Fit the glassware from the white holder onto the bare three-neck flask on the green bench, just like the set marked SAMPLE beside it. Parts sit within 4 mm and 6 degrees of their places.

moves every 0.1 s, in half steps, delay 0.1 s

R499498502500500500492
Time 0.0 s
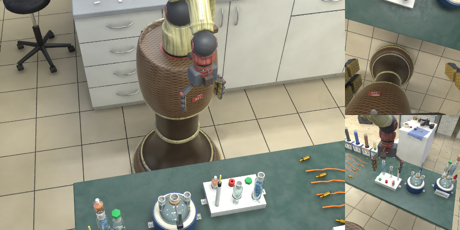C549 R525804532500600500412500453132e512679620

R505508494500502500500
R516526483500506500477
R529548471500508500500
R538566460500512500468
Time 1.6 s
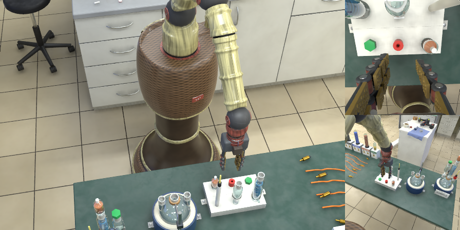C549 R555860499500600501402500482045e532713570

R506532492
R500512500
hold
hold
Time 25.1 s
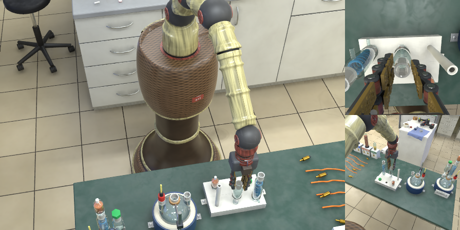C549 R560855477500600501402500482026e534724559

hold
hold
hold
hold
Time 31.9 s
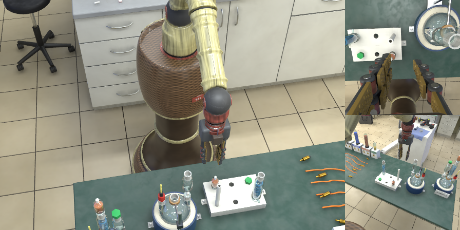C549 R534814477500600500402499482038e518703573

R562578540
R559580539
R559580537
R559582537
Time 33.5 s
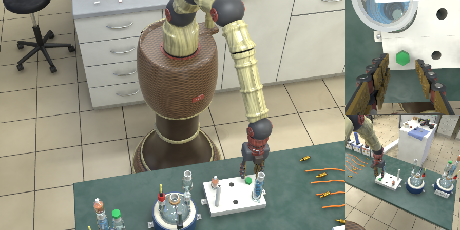C549 R575872500500600500402500482045e545726565

hold
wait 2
R496498499
hold
hold
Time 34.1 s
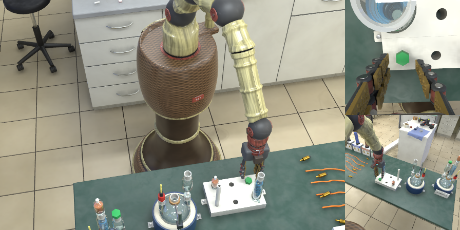C549 R575873500500600500402500482045e545726565

hold
R501508502500500500496
R500520500500500500492
R500528500
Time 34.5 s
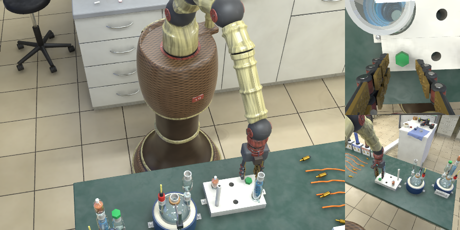C549 R575874500500600500402500482045e545726565

R500528500500500500491
R499524502
R498518501
R496510501
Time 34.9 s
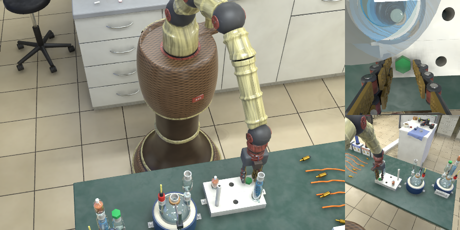C549 R575880499500600500402500482036e546731563

R497502503
hold
R499496502500500500464
hold
hold
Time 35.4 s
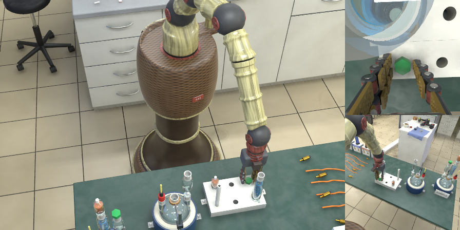C549 R575882500500600500402500482036e546732562

Re504502491
hold
hold
hold
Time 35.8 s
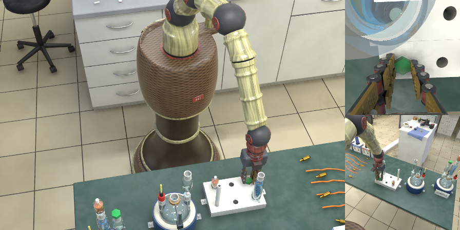C549 R575882500500600500402500482025e546732562

hold
hold
hold
hold
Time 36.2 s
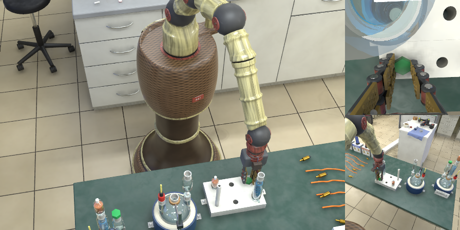C549 R575882500500600500402500482024e546732562

hold
R498472501
R498446501
R496418499
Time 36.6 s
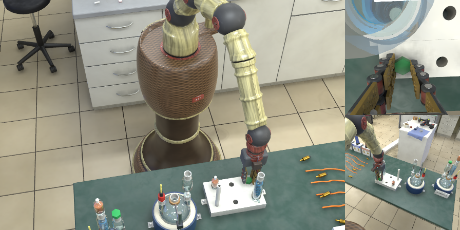C549 R575880500499600500402500482024e546731562

R489406499
R475400486
R460406478
R447416469
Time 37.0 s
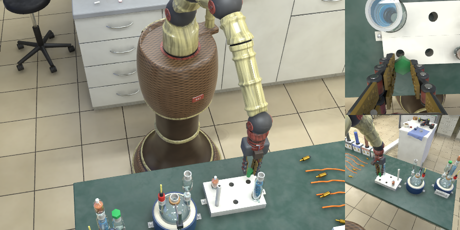C549 R573861498500600499402500482024e542719568

R440420465
R436422464
R436422466500500500500
R439422468
